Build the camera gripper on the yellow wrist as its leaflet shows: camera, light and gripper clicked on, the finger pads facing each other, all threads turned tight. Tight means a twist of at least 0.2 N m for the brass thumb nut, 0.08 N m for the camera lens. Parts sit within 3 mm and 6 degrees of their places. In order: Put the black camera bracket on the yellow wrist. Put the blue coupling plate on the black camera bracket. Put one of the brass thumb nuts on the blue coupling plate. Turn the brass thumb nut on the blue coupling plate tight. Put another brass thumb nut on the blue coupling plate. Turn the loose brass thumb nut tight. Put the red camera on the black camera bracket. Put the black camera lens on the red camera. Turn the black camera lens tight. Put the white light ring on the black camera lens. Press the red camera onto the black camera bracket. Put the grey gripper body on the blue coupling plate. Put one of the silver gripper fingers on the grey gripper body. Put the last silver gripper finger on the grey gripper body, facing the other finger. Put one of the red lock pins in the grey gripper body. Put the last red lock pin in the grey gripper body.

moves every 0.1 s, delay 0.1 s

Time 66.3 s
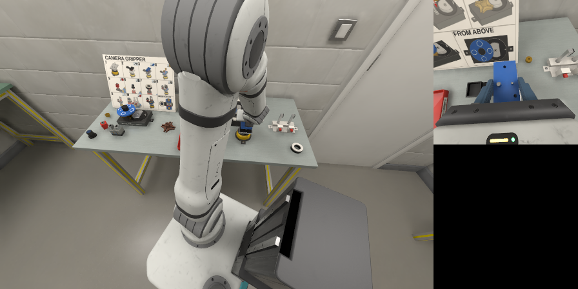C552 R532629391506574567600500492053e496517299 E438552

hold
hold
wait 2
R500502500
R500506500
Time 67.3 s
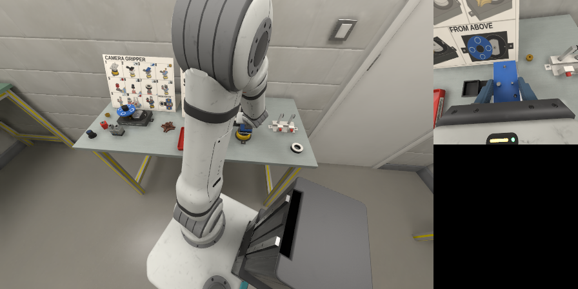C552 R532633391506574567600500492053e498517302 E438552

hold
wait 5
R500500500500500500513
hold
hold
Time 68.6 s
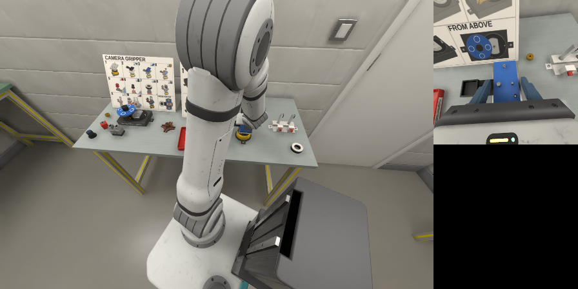C552 R532634391505574567600500492066e499518303 E438552

R499484494
R500483494
R506481497500501498500
R513480502500502496500
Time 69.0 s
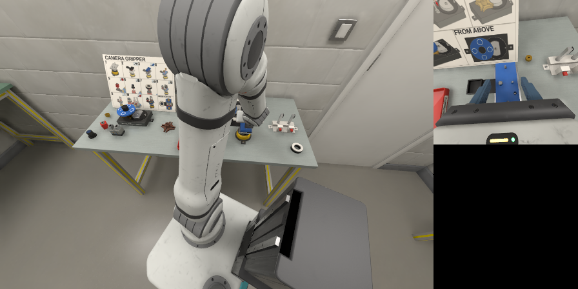C552 R531629389506574567600500492066e495516297 E438552

R521482508500503494500
R529485514501505491473
R537487518500507489500
R543487520499508487500
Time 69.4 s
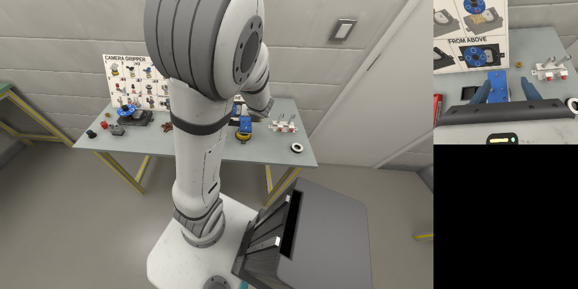C552 R540620392515572568599492487066e494516295 E438552

R547488520498509486500
R547489518497510487500
R541491515495510489500
R533494510494508492500
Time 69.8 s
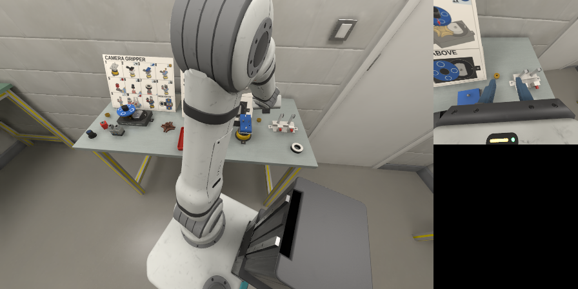C552 R558616400536569562593474476039e499518302 E438552

R527496507493507494500
R527497506492507495500
R529500507489509496500
R529504507486509497500
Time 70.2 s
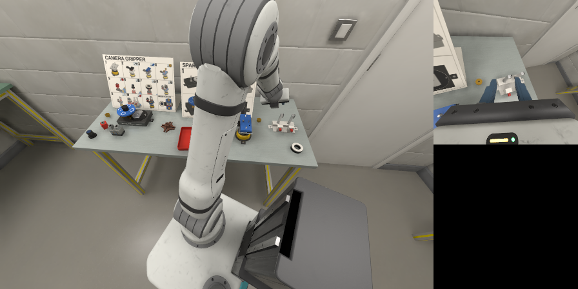C552 R570614404549571551587462469039e502520309 E438552

R521510506483508500500
R512514505483505504500
R502517506484503508500
R496519507485501510500
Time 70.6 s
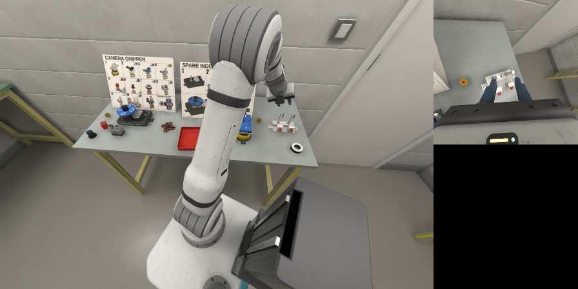C552 R579617406554578531584455468039e508526320 E438552

R489520508486498512500
R484521509488496513500
R481522510490495514500
R479524511492494515500
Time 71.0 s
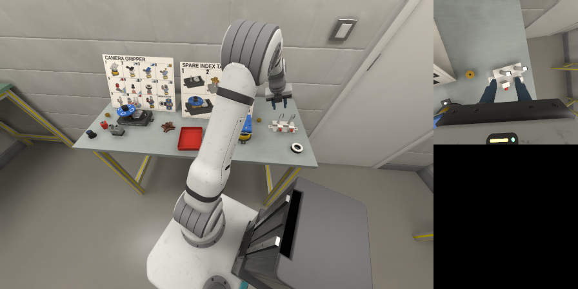C552 R575626409538592512591465479039e513532330 E438552

R477525512493493516500
R476526512494492515500
R475525512495492515500
R478521510496493513500
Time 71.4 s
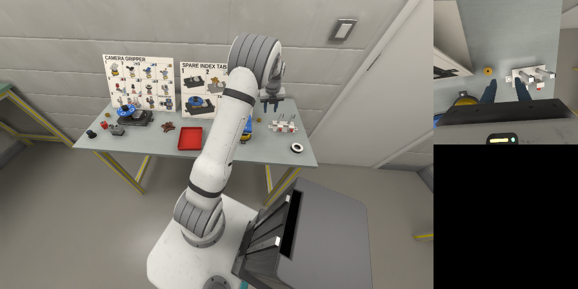C552 R565636414516599504598484492039e517540338 E438552

R483514508498495510500
R489509505499496507500
R494504502
hold
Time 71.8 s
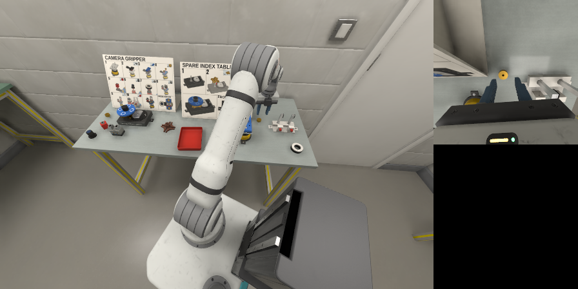C552 R558643418501600500600499501039e519545343 E438552

R500499500
hold
hold
hold
R499509500
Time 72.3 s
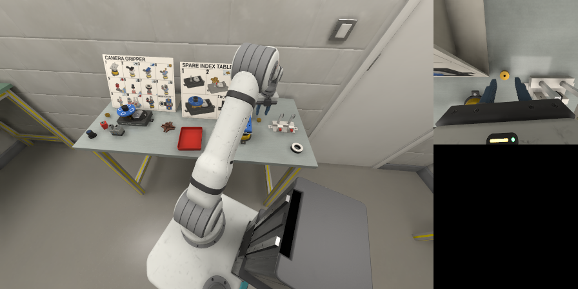C552 R557643418500600500600500501039e519545343 E438552

R499517499
R498521499
R499519499
R499517499
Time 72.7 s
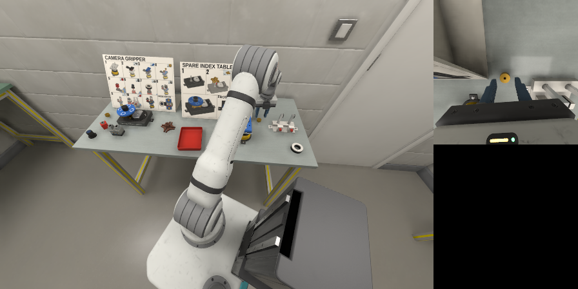C552 R557649418500600500600500501039e520547345 E438552

R500514500
R499512500
R499511500
R500507500
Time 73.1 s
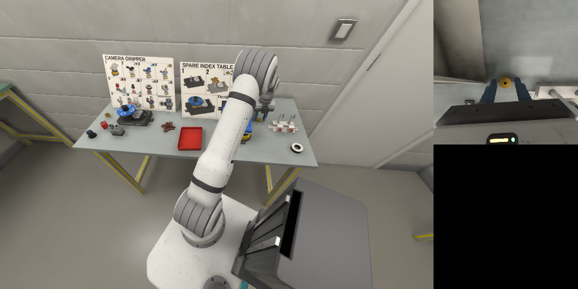C552 R557655417500600500600500501039e521549347 E438552

hold
hold
R500499500500500500461
hold
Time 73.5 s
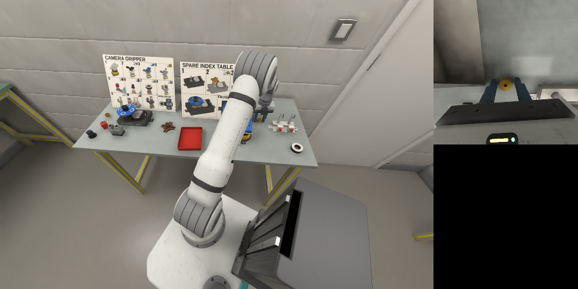C552 R557657417500600500600500501039e521550347 E438552

hold
hold
hold
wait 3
R500490498
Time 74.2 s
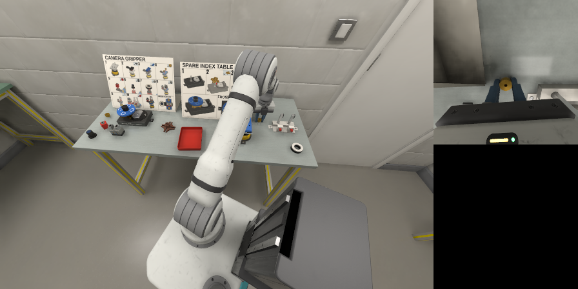C552 R557657417500600500600500501025e521550347 E438552

R502480495500501500500
R506474487500503500500
R510475477500505500500
R513474468500506500500
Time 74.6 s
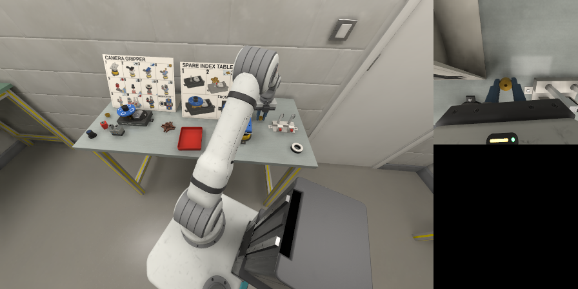C552 R558651415500600500600500499025e520546344 E438552

R514472461500507500500
R513472457499508500500
R511472455499508500500
R509474454499508500500
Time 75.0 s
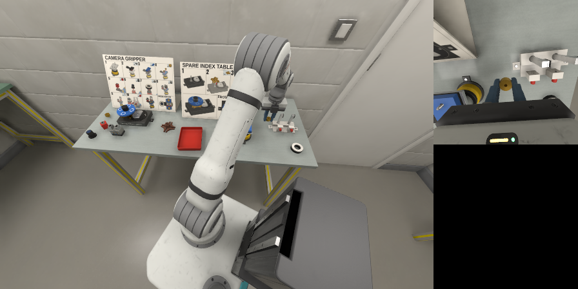C552 R563640400500600501599500489025e519536332 E438552

R507475454500508500500
R504476453500508500500
R501477452499508500500
R499480453499508500500
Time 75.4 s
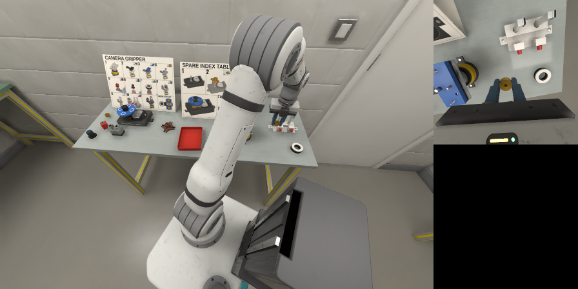C552 R566629380500600501598500478025e515527317 E438552

R498483457499507500500
R497487467500506500500
R497491477500504501500
R498496488499502501500
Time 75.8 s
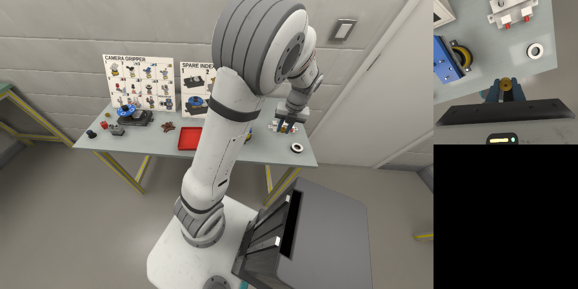C552 R566622363500600501595500468025e509520305 E438552

hold
hold
hold
hold
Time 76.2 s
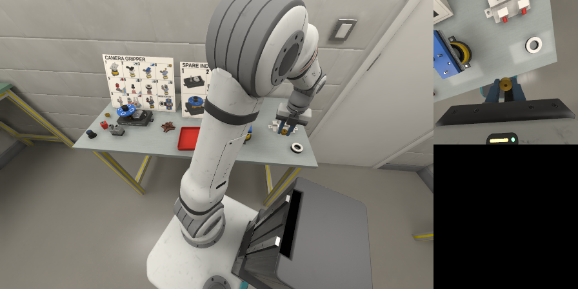C552 R566621360500600500594500466025e508520302 E438552

B507500500
B518500500
B530500500
R499499501500500499500 B540500499
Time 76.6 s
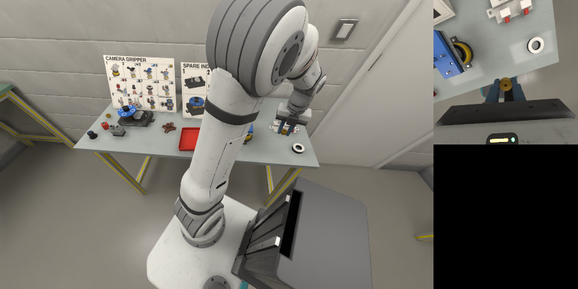C552 R565621360499600500594501466025e507520303 E438552

B548500499
B551500499
B551500499
B547500499
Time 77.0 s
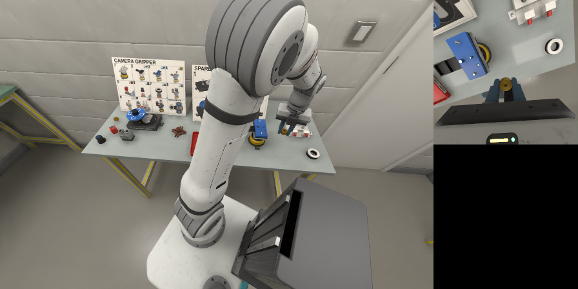C552 R566621360500600500594500466025e508519302 E438552

B539500498
B528500498
B516500498
hold
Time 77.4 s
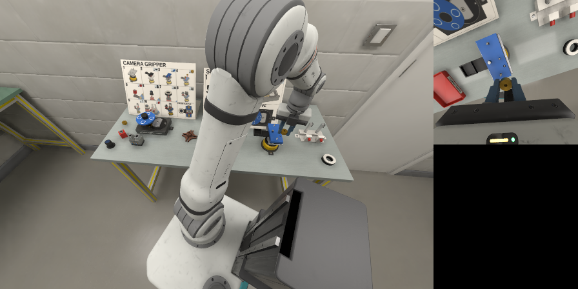C552 R566621360500600500594500466025e508519302 E438552

hold
hold
hold
R499505501 B500500500
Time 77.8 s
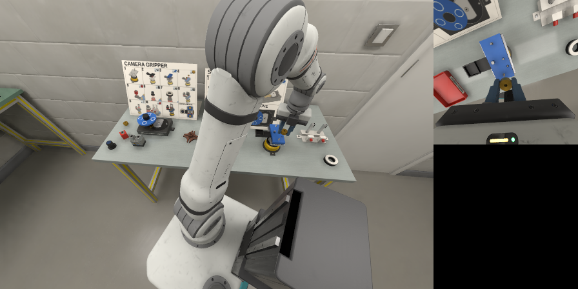C552 R566621360500600500594500466025e508519302 E438552

R498509501
R497511501
R499509500
R500506500
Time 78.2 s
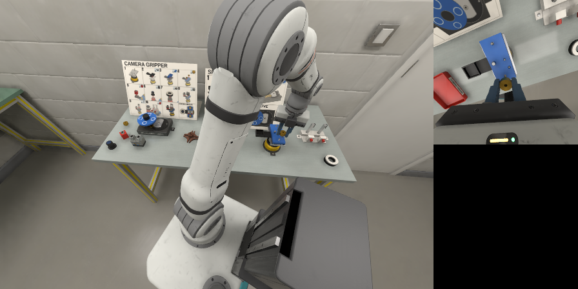C552 R565624360500600500594500466025e508520303 E438552

hold
hold
hold
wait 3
R500502500
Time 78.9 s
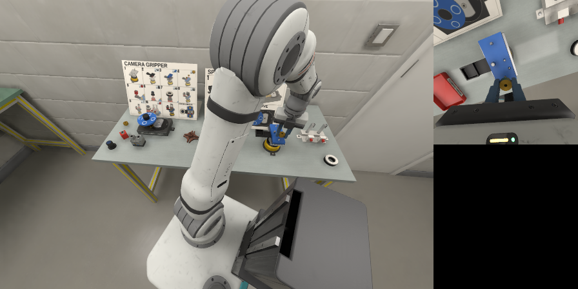C552 R565626360500600500594500466025e509520304 E438552

R499505500
R499507500500500501500
R499506500
R500504499
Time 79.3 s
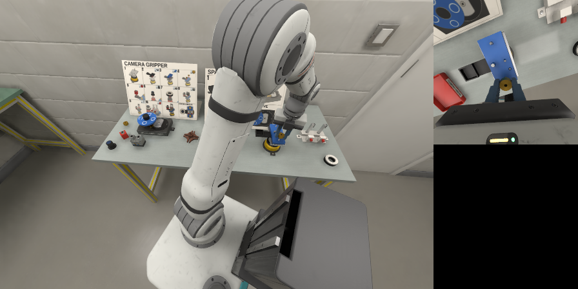C552 R565628360499600500594501466025e510521305 E438552

hold
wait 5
R499500501
hold
R500503501
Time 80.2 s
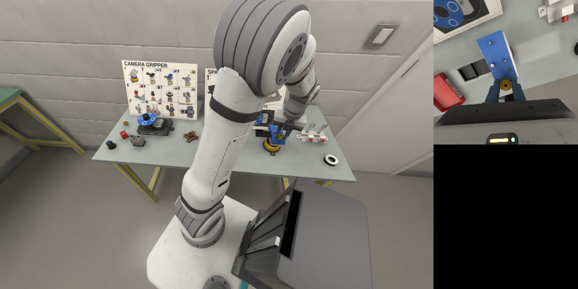C552 R565628360499600500594501466025e510521305 E438552

R500505500
R500506500
R500504500
R500503500
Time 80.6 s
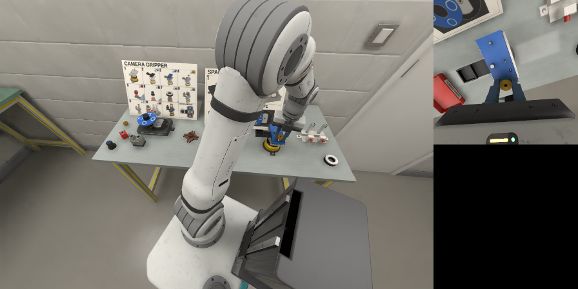C552 R565630360499600500594501466025e511521306 E438552

hold
hold
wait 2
R500501501500521500500
R500501501501542500500
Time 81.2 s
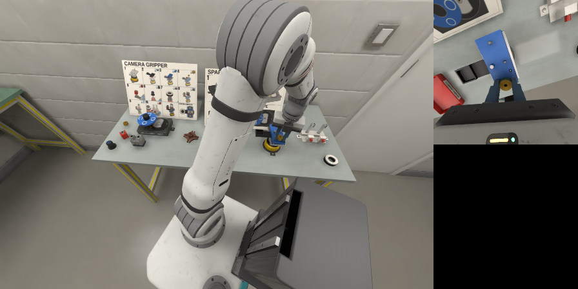C552 R565631360499600500594500466024e511521306 E438552

R500501501501552501500
R500501500500553501500
R500501500500553501500
R500501500501552500500
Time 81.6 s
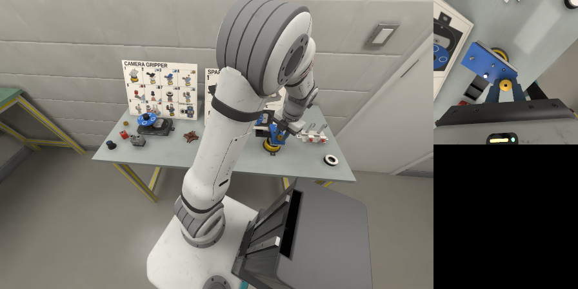C552 R565631360499600500554500416024e511521306 E438552

R500501500500552500500
R500500500500553501500
R500500500501553501500
R500500500501552500500
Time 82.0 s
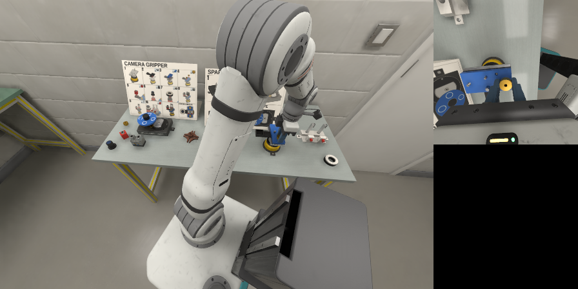C552 R565631360499600500481500402024e511521306 E438552

R500500500500552500500
R500500500500552500500
R500500500500552500500
R500500500500552501500
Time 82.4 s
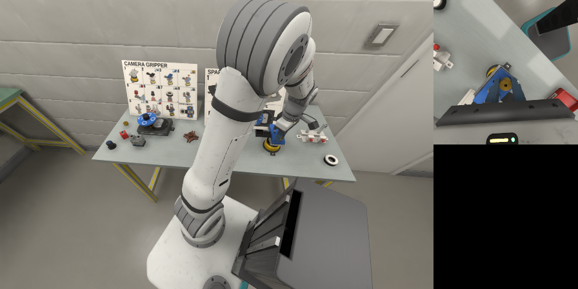C552 R565631361499600500425500434024e511521306 E438552

R500500500500552501500
R500500500500552500500
R499500500500552500500
R499500500500549501500
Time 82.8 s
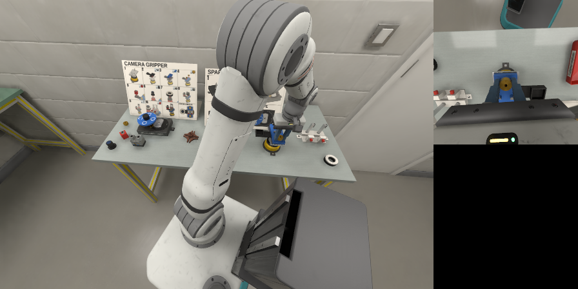C552 R565631361500600500401500512024e511521306 E438552

R499500500500532501500
hold
hold
hold
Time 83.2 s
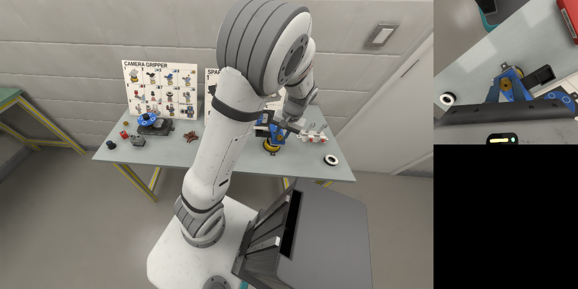C552 R565631361499600500417500555024e511521306 E438552

R499500500501500500510
R499500500501500500507
hold
hold
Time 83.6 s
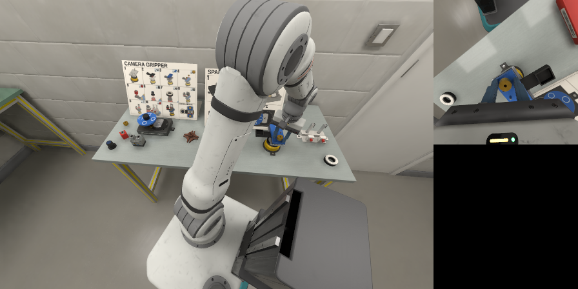C552 R565631361500600501417499556032e511521306 E438552

R500500500500488500500
R500500500500468500500
R500500500500452500500
R500500500500446500500
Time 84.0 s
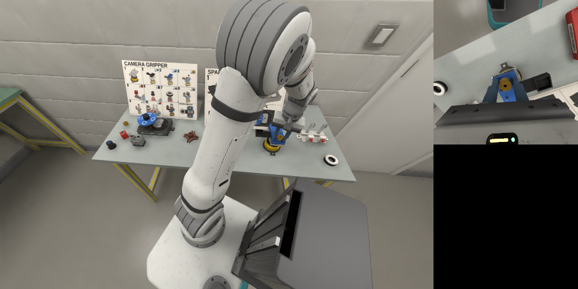C552 R565631361499600501404499529031e511521306 E438552

R500500500500446499500
R500500500500446499500
R500500500500446500500
R500500500500446500500
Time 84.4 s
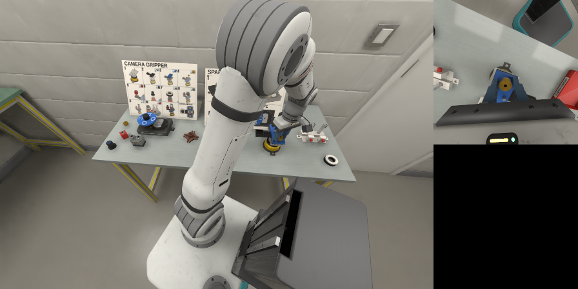C552 R565631361500600501407500462031e511521306 E438552

R500500500500446499500
R500499500500446499500
R500499500500445500500
R500500500500445500500
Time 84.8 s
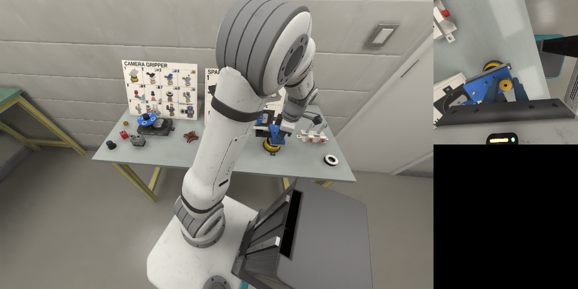C552 R565631361499600501470501405031e511521306 E438552

R500500500500446499500
R500500500500446499500
R500500500499446499500
R500500500499446500500
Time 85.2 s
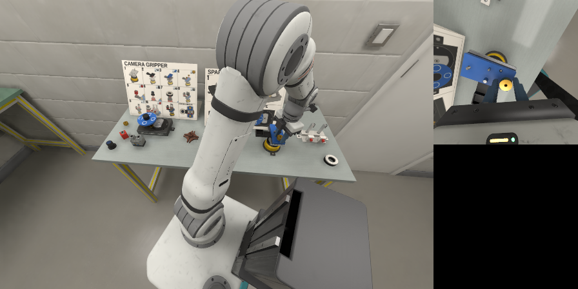C552 R565631361499600501546501411031e511521306 E438552

R500500500500446500500
R500500500500446500500
R500500500500446499500
R499500500500446499500
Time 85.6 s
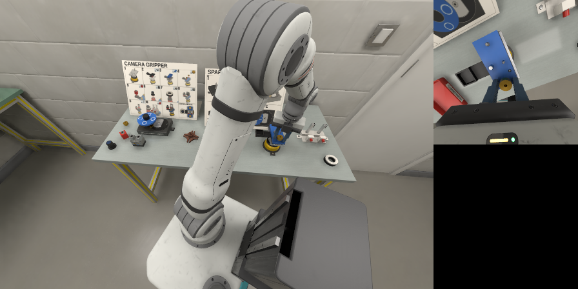C552 R565631361499600500595501470031e511521306 E438552

R500500500500446500500
R500499500500446500500
R500500500500446500500
R500500500500446499500
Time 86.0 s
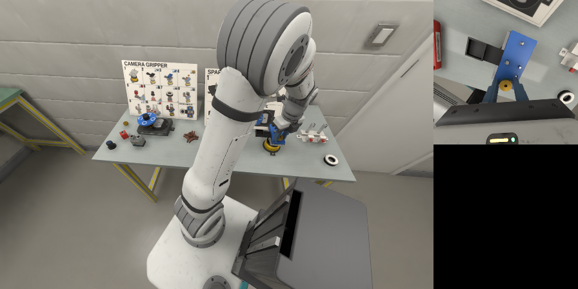C552 R565631360499600500589501545031e511521306 E438552

R500500500500446499500
R500499500500445499500
R500499500500445500500
R500500500500446500500
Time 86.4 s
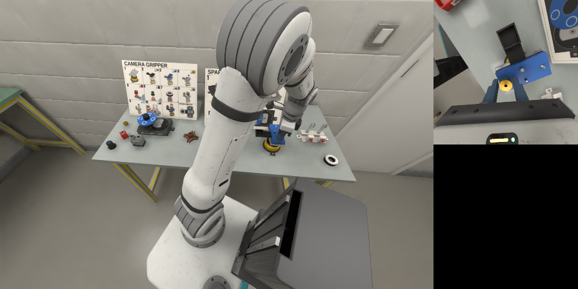C552 R565631360499600500531500595031e511521306 E438552

R500500500500446500500
R499500500500446499500
R500500500500458499500
R500500500500478500500
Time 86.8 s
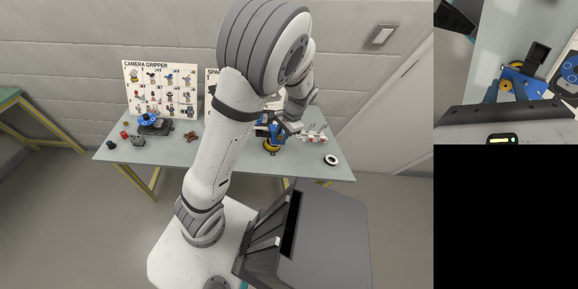C552 R565631360500600500456500590031e511521306 E438552

hold
hold
R500500500500501500487
hold
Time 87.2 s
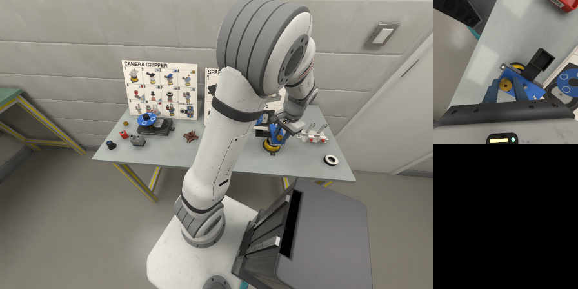C552 R565631360499600500446499584031e511521306 E438552

hold
hold
hold
hold
R500500500500511500493
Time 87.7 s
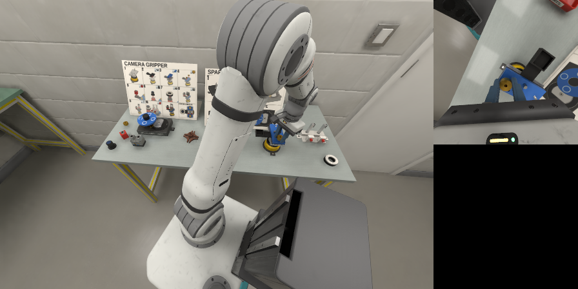C552 R565631360499600500447499585025e511521306 E438552

R500500500500532500500
R500500500500548500500
R500500500500554500500
R500500500500554500500
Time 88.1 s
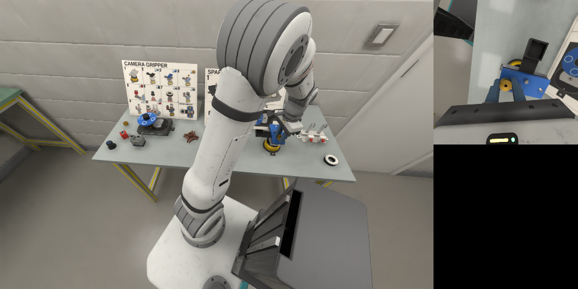C552 R565631360499600500483500599025e511521306 E438552

R500500500500554501500
R500500500500554501500
R500500500500554500500
R500500500500554500500
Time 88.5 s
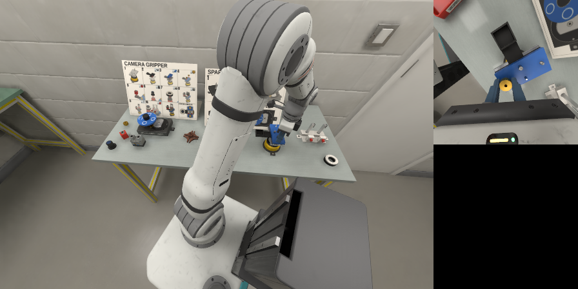C552 R565631360499600500558500582025e511521306 E438552

R500500500500554500500
R500499500500555500500
R499499500500555501500
R499499500501554501500
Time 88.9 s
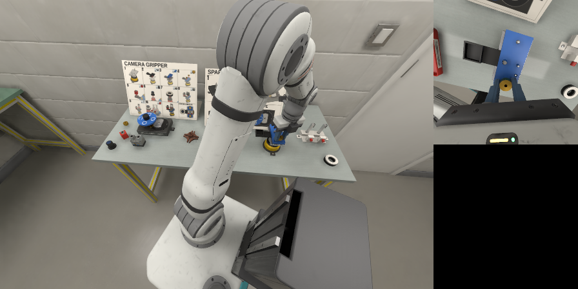C552 R565631360500600500596500527025e511521306 E438552

R499499500501554501500
R499499500500554501500
R499499500500554501500
R499499500500554501500
